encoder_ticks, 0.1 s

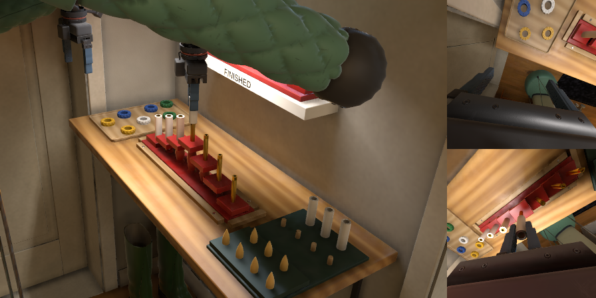R joints 63 34 -84 106 -115 87 -68, 687 -50 209, 0 -1 -100, -64 -77 0, 19. L joints 17 42 -20 114 48 -110 23, 650 359 222, 0 0 -100, -17 -99 0, 110. Torso joints 923. Base. Camera -169 -800 684, 71 53 -47, 62 -78 5
2764,2434,1090,3258,743,3040,1273,19,2241,2521,1818,3348,2590,797,2310,110,923,0,0,2048

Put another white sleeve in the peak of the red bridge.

2744,2430,1080,3238,724,3014,1263,18,2241,2521,1817,3348,2590,797,2310,110,923,0,0,2048
